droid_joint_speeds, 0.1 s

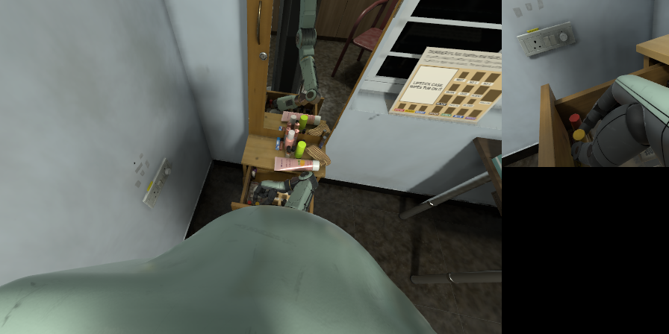R joints 16 20 47 47 -99 -64, 444 67 76, -64 36 -68, 51 86 -3, 5, tips 20 39 148, 21 73 150, 8 54 78, -14 51 69. Torso joints 591. Base. Camera 96 17 1005, 50 13 -86, 25 -97 0

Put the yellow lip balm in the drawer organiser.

[0.00, 0.00, 0.00, 0.00, 0.00, 0.00, 1.00, 0.000, 0.000, 0.000, 0.000, 0.000, 0.000, 0.000, 0.000, 0.000, 0.000, 0.000, 0.000, 0.000, 0.000, 0.000, 0.00]
